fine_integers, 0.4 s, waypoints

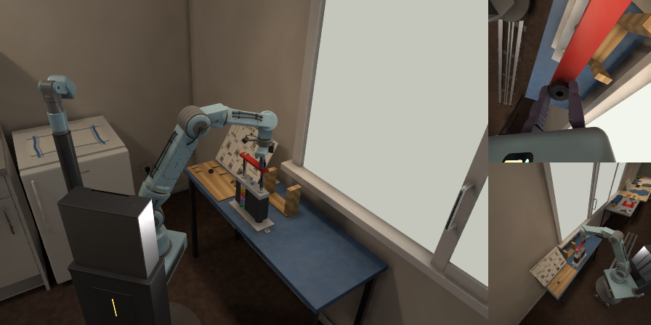R 417 -388 334, 0 0 -100, 100 -6 0, 28. Base. Camera -909 -572 1108, 85 17 -50, 22 -98 3
41749,-38830,33448,22862,21504,41,2833,0,0,0

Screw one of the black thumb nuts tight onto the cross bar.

41097,-40164,33488,29888,9570,23,0,-5,-2,0
